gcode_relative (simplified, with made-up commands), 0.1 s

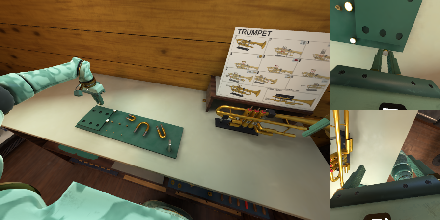R 360 -360 240, -1 0 -100, -87 -50 1, 110. L 512 510 60, 0 0 -100, 9 100 0, 15. Base. Head 15 48. Camera 145 21 524, 65 17 -74, 26 -97 0

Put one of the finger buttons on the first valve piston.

T2 G91 G1 X1.0 Y-26.4 Z9.8 A0.1 B0.1 C-2.6 S9.2
